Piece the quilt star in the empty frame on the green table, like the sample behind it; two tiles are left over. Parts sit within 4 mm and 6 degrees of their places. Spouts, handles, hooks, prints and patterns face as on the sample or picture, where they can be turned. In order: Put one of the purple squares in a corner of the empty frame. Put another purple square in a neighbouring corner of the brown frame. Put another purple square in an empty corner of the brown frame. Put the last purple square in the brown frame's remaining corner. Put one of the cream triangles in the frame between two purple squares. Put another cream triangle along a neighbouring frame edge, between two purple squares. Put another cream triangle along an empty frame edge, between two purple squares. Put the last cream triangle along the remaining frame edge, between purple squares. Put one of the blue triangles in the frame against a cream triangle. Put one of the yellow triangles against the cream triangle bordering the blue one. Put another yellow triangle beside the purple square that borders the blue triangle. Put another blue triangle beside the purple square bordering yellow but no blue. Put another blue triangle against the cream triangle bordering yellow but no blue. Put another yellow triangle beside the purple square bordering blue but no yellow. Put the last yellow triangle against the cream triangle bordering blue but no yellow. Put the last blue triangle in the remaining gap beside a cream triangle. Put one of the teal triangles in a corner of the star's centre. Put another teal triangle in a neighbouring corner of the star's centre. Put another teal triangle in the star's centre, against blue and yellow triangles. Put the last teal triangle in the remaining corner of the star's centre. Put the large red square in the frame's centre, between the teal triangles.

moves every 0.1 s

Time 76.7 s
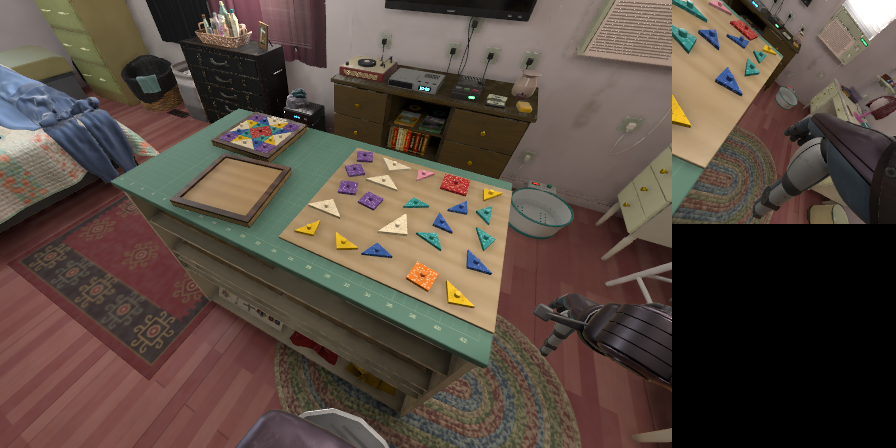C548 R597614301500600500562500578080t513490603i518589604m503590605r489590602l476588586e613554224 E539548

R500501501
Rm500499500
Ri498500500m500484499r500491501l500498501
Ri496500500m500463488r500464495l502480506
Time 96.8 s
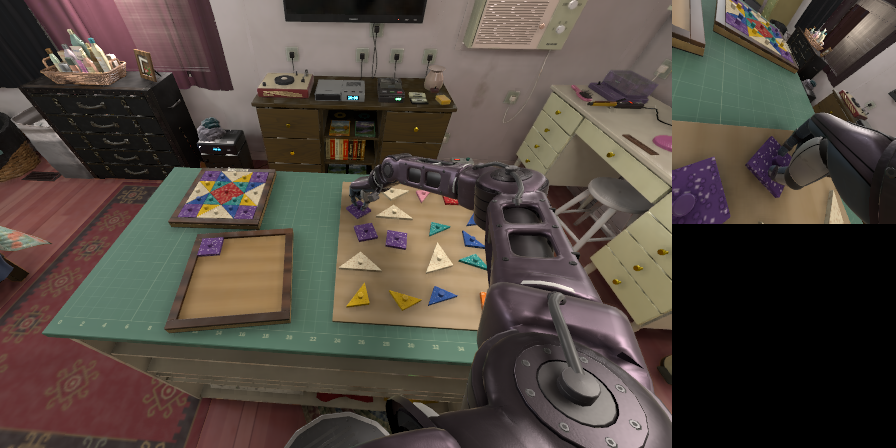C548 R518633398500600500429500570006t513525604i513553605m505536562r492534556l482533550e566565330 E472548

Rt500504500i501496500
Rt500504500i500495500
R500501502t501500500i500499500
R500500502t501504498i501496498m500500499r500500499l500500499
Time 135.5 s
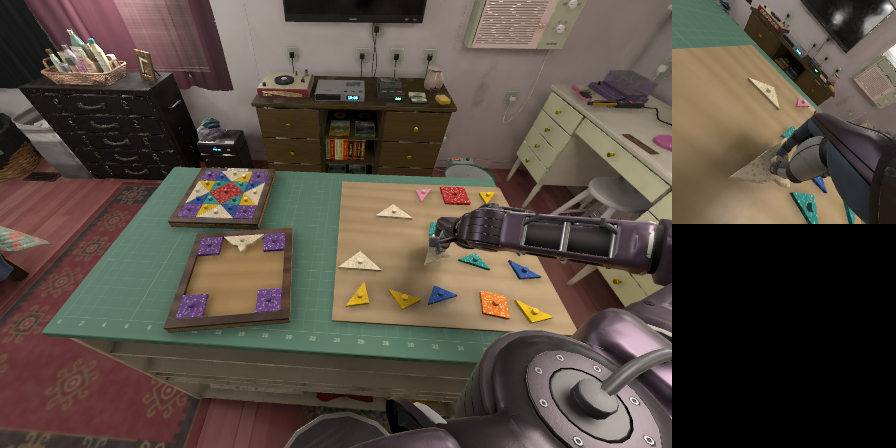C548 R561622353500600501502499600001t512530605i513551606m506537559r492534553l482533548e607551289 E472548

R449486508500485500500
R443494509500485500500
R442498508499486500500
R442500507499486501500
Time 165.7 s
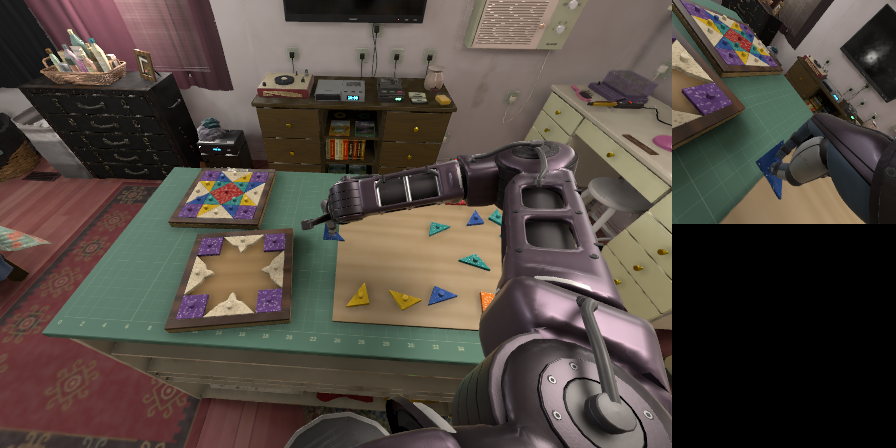C548 R494618361500600500474500597000t513530604i513547606m505537561r492534554l483533549e569555330 E472548

R442501498500497500500e447502520
R443501498e446500516
R442501498500497501500
R442501498500497501500
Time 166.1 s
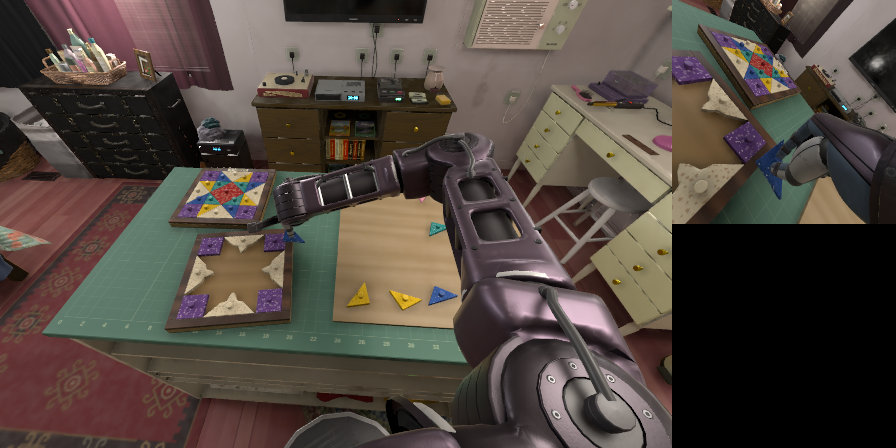C548 R470618360500600500470500595000t513530604i513547606m505537561r492534554l483533549e546556337 E472548

R443502498500497500500
R442502498500497500500e444504499
R442503498500497501500e444504495
R445505498500497501500e447506491
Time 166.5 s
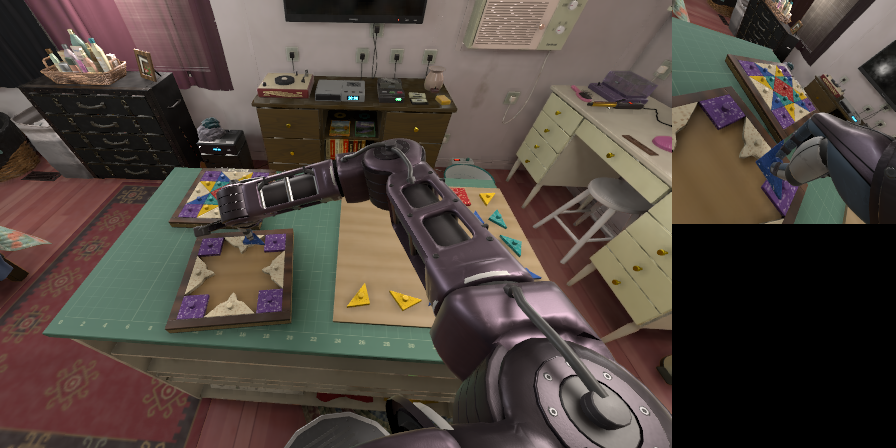C548 R446619358500600500466500594000t513530604i513547606m505537561r492534554l483533549e524558337 E472548

R453510499e453507489
R463513500
R477512501501499501500
R489510501
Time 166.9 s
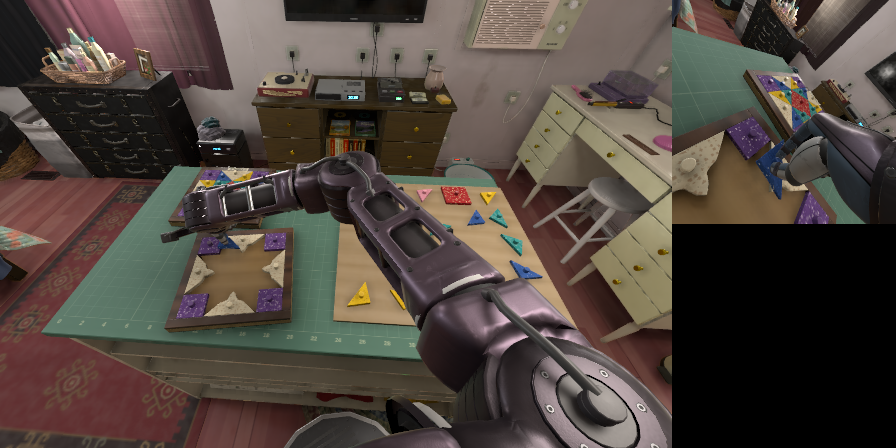C548 R432622357500600500465500594000t513530604i513547606m505537561r492534554l483533549e508561332 E472548

R497508501500499500500
R500505502
R500503502
hold
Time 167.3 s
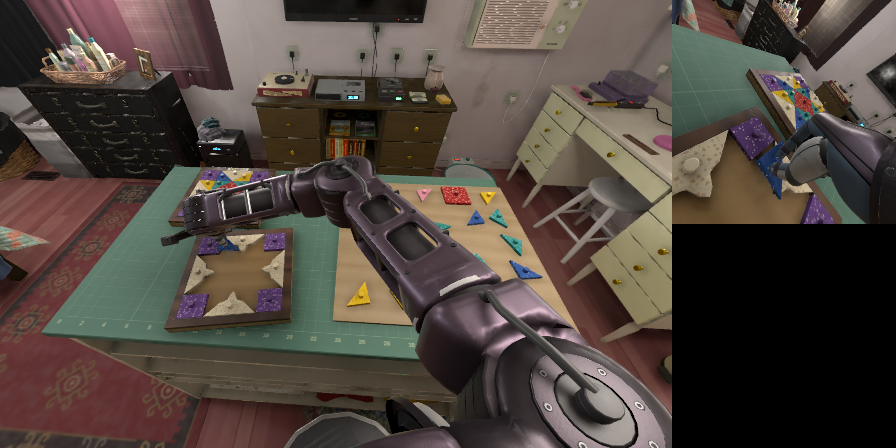C548 R432624357500600500464500593000t513530604i513547606m505537561r492534554l483533549e506562332 E472548

hold
hold
R501503501500498500500
R500506501500496500500
R500508502500495500500
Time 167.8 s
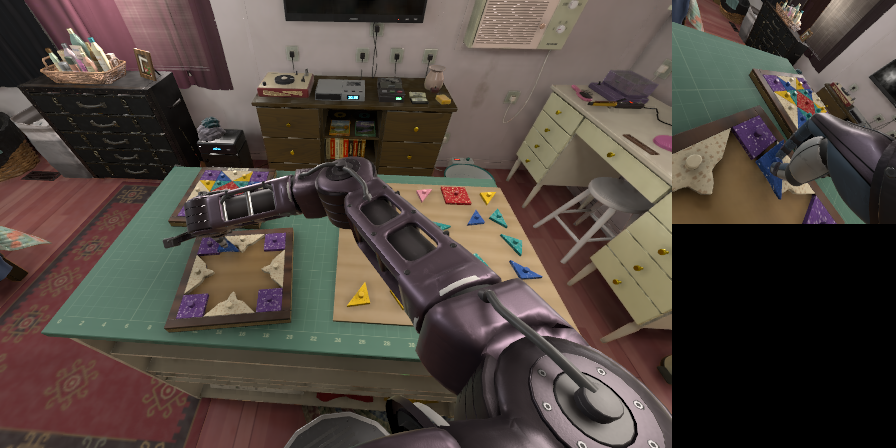C548 R431625357500600500461500592000t513530604i513547606m505537561r492534554l483533549e507563332 E472548

R501509502500495500500
R501509502
R500509501
R499508502500499500500
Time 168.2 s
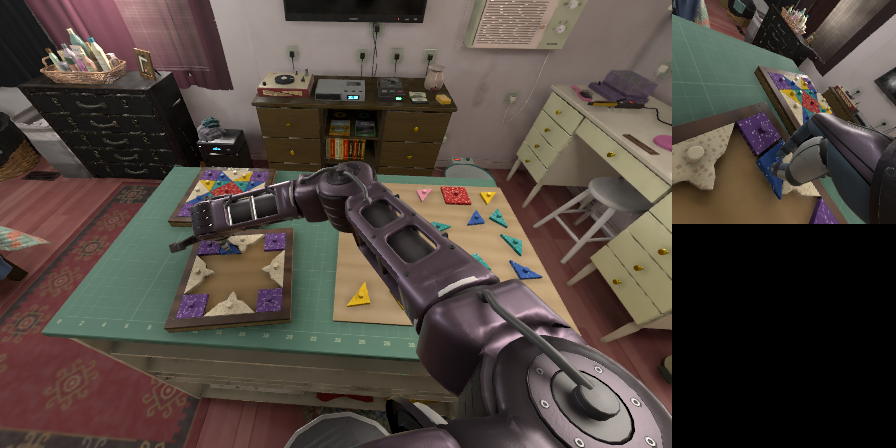C548 R432629357500600500458500591000t513530604i513547606m505537561r492534554l483533549e507565331 E472548

R499506503
R499503505
R498502506
R498503505
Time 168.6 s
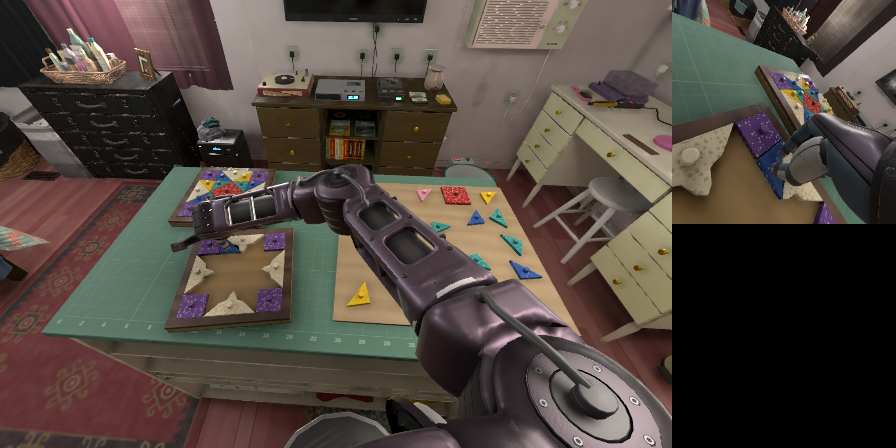C548 R431629359500600500457500590000t513530604i513547606m505537561r492534554l483533549e506566331 E472548

R499504503
hold
hold
Rt500501500i500499500
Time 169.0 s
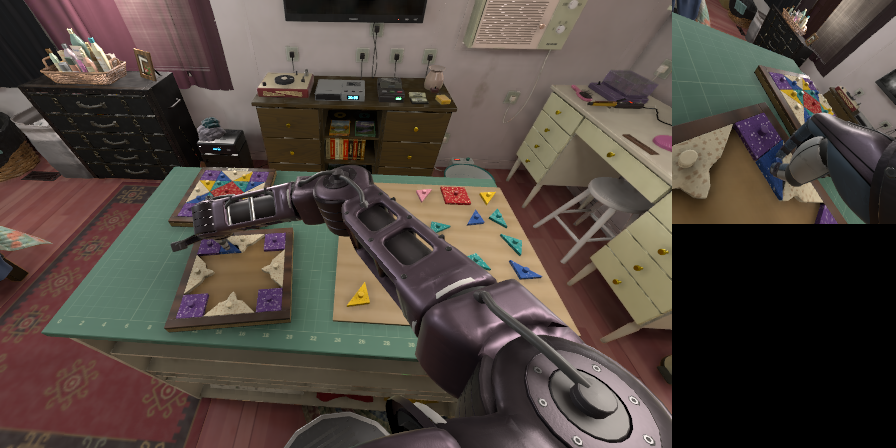C548 R431630359500600500457500590001t513529604i513547606m505537561r492534554l483533549e506566331 E472548

R500502501t500501500i500501500
Rt500498500i500502500
Rt500496500i499504500
R500501501t500489500i499512500
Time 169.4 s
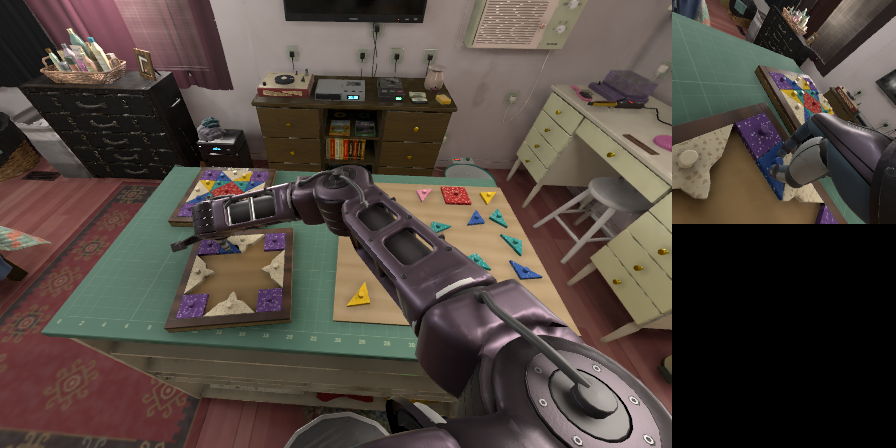C548 R431630359500600500457500590005t512526605i513550606m505537561r492534554l483533549e506566331 E472548

R501499501t500488499i499513499m500500501r500500501l500500501
R502491502t500494500i500508500
R506484504499499501500t500499500
R520480508499495502500t500502500m500500501e526483512
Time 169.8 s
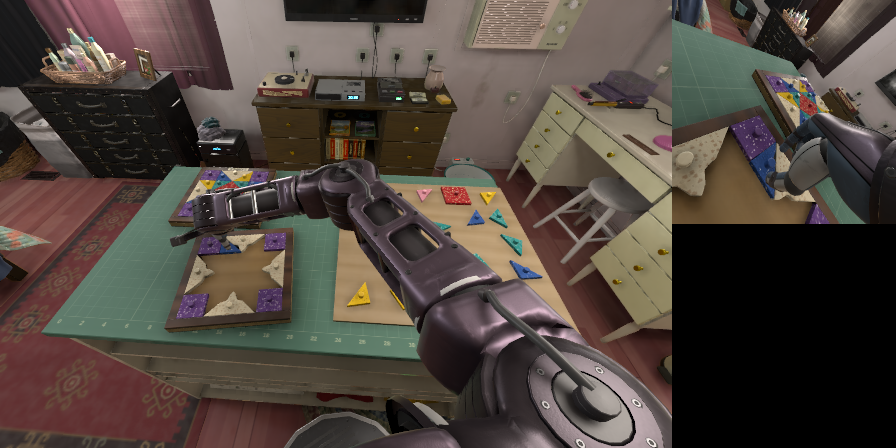C548 R432626359500600500456500590019t512517604i513561606m505537562r492533555l482533550e508564332 E472548

R535481512498490502500i500499500
R547486514498487503500
R554492514497486504500
R556497510497486503500e563490504
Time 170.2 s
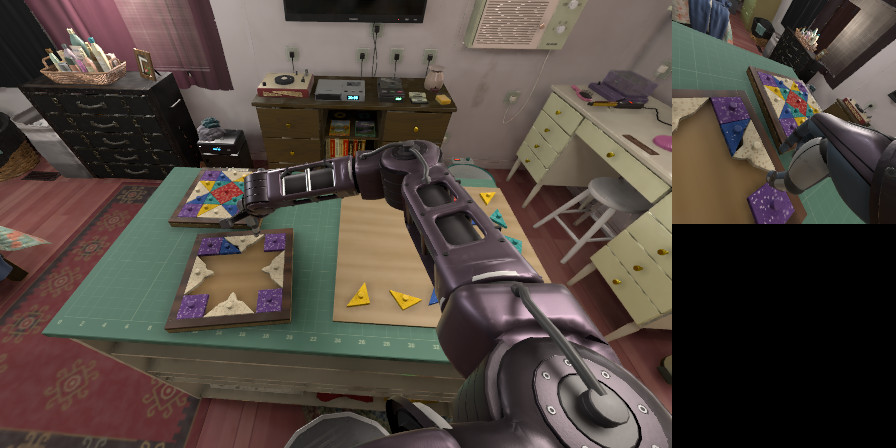C548 R452620365495600497440500580017t512519604i513560606m505537562r492534555l482533550e530559337 E472548

R557499505497485503500
R557501497496485503500
R556501490496486503500
R554502482496486503500
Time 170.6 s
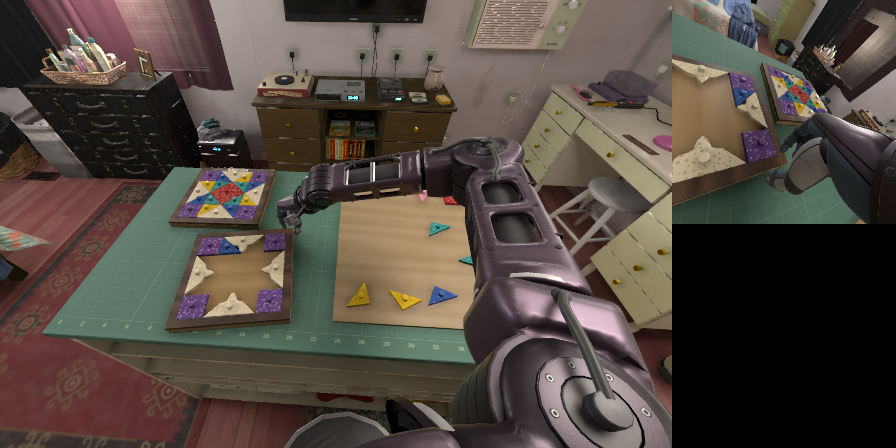C548 R472620363492599492426500568017t512519604i513560606m505537562r492534555l482533550e555556335 E472548

R551502476496485502500
R548502471496485502500
R545502467495486502500
R543503464495486502500e542495473
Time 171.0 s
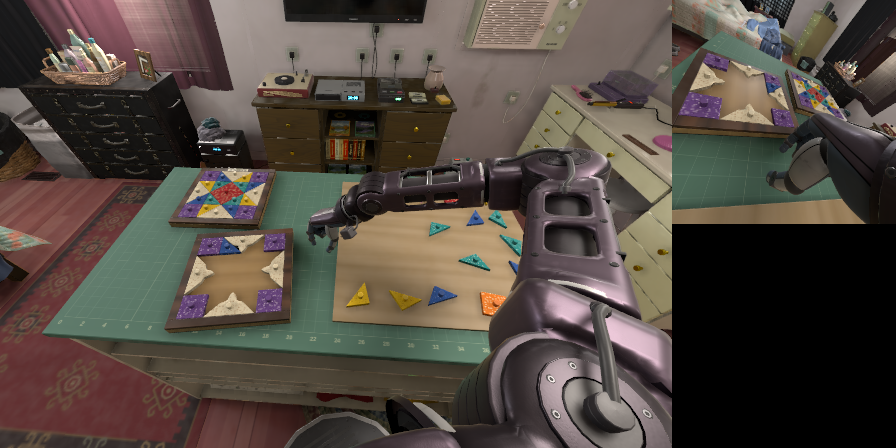C548 R492620351491599485414500551017t512519604i513560606m505537562r492534555l482533550e576555326 E472548

R540505462495485501500e537495473
R538508461495485501500
R536511461495486501500
R530514467496488501500
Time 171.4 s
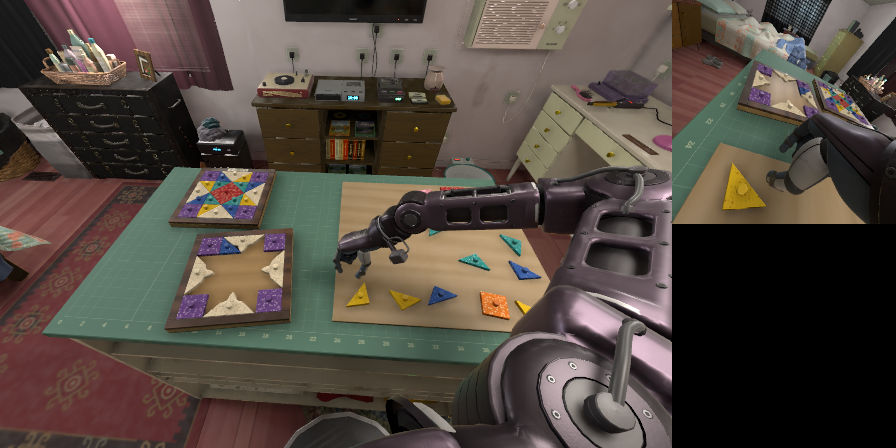C548 R508622334492597478406500533017t512519604i513560606m505537562r492534555l482533550e590554314 E472548

R522516475497491500500
R513515486497495500500
R506512495
R502508500499499500500
